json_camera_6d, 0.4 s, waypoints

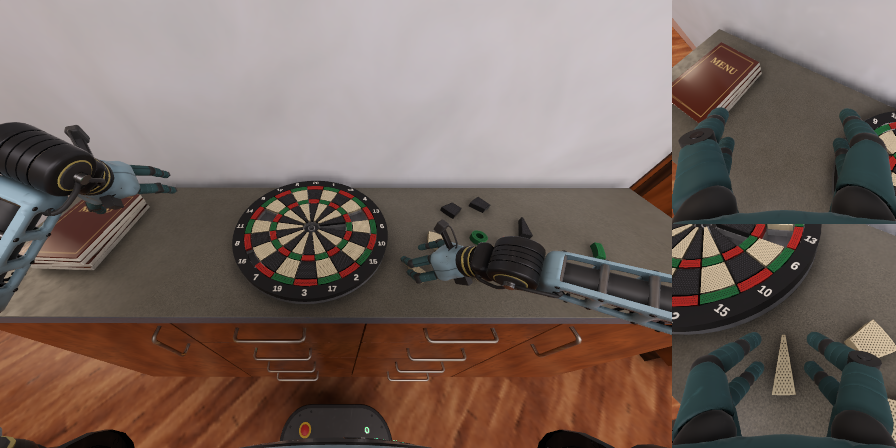R 205 90 564, -38 12 92, 82 -42 40, 47, tips 19 -31 131, 19 32 131, -19 31 131, -19 -31 131. L -434 -70 480, -35 3 94, 87 -37 34, 112, tips 19 66 131, 19 -66 131, -19 -66 131, -19 66 131. Base. Head 0 47. Camera 522, 0 -68 -73
{"right": {"position": [0.205, 0.090, 0.564], "rotation": [-0.432, -0.899, -0.062, 0.816, -0.420, 0.398], "gripper": 0.047, "thumb": [0.019, -0.031, 0.131], "index": [0.019, 0.032, 0.131], "middle": [-0.019, 0.031, 0.131], "ring": [-0.019, -0.031, 0.131]}, "left": {"position": [-0.434, -0.070, 0.480], "rotation": [-0.355, -0.929, -0.102, 0.867, -0.368, 0.337], "gripper": 0.112, "thumb": [0.019, 0.066, 0.131], "index": [0.019, -0.066, 0.131], "middle": [-0.019, -0.066, 0.131], "ring": [-0.019, 0.066, 0.131]}, "base": [0.000, 0.000, 0.000], "head": [0.000, 0.821]}

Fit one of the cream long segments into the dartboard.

{"right": {"position": [0.204, 0.101, 0.576], "rotation": [-0.432, -0.900, -0.062, 0.816, -0.419, 0.398], "gripper": 0.020, "thumb": [0.019, -0.016, 0.131], "index": [0.019, 0.018, 0.131], "middle": [-0.019, 0.017, 0.131], "ring": [-0.019, -0.017, 0.131]}, "left": {"position": [-0.434, -0.070, 0.480], "rotation": [-0.355, -0.929, -0.102, 0.867, -0.368, 0.337], "gripper": 0.112, "thumb": [0.019, 0.066, 0.131], "index": [0.019, -0.066, 0.131], "middle": [-0.019, -0.066, 0.131], "ring": [-0.019, 0.066, 0.131]}, "base": [0.000, 0.000, 0.000], "head": [0.000, 0.821]}
